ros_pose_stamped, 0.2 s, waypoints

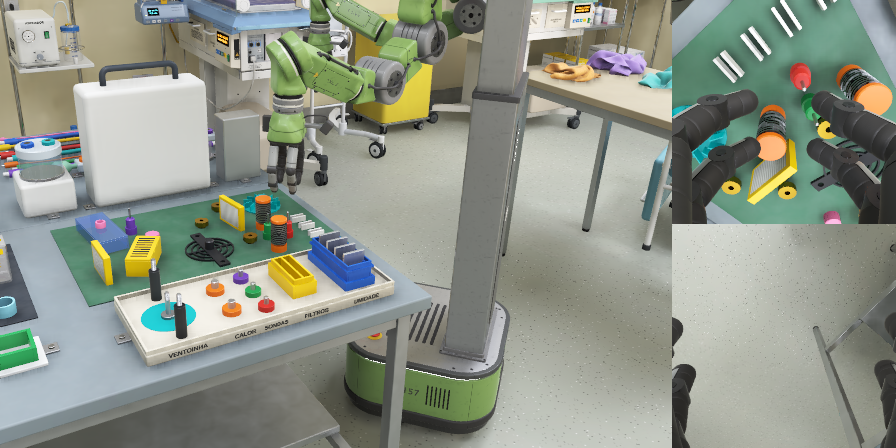R 443 -193 117, 0 0 -100, 1 100 0, 126, tips 18 -74 147, 18 74 147, -18 74 147, -18 -74 147. L 235 592 113, 2 1 -100, -18 98 1, 34, tips 19 25 146, 18 -25 146, -18 -24 146, -18 25 147. Base. Camera -262 1825 650, 27 -86 -43, -95 -31 3
right_pose: {position: {x: 0.4430, y: -0.1934, z: 0.1173}, orientation: {x: -0.004, y: -1.000, z: 0.001, w: 0.002}}
right_gripper: {position: 0.1261}
right_thumb: {thumb_x: 0.0184, thumb_y: -0.0738, thumb_z: 0.1467}
right_index: {index_x: 0.0184, index_y: 0.0736, index_z: 0.1467}
right_middle: {middle_x: -0.0184, middle_y: 0.0736, middle_z: 0.1467}
right_ring: {ring_x: -0.0184, ring_y: -0.0736, ring_z: 0.1467}
left_pose: {position: {x: 0.2354, y: 0.5916, z: 0.1133}, orientation: {x: -0.091, y: 0.996, z: 0.006, w: 0.011}}
left_gripper: {position: 0.0338}
left_thumb: {thumb_x: 0.0188, thumb_y: 0.0250, thumb_z: 0.1463}
left_index: {index_x: 0.0184, index_y: -0.0248, index_z: 0.1463}
left_middle: {middle_x: -0.0184, middle_y: -0.0243, middle_z: 0.1463}
left_ring: {ring_x: -0.0184, ring_y: 0.0249, ring_z: 0.1467}
base: {forward: 0.0000, left: 0.0000, turn_left: 0.000}

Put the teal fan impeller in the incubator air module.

right_pose: {position: {x: 0.4427, y: -0.1935, z: 0.1174}, orientation: {x: -0.004, y: -1.000, z: 0.000, w: 0.002}}
left_pose: {position: {x: 0.2842, y: 0.5477, z: 0.1014}, orientation: {x: 0.027, y: 0.999, z: -0.002, w: 0.020}}
left_gripper: {position: 0.0336}
left_thumb: {thumb_x: 0.0188, thumb_y: 0.0249, thumb_z: 0.1463}
left_index: {index_x: 0.0184, index_y: -0.0249, index_z: 0.1463}
left_middle: {middle_x: -0.0184, middle_y: -0.0242, middle_z: 0.1464}
left_ring: {ring_x: -0.0184, ring_y: 0.0252, ring_z: 0.1468}
base: {forward: -0.0001, left: 0.0001, turn_left: 0.000}
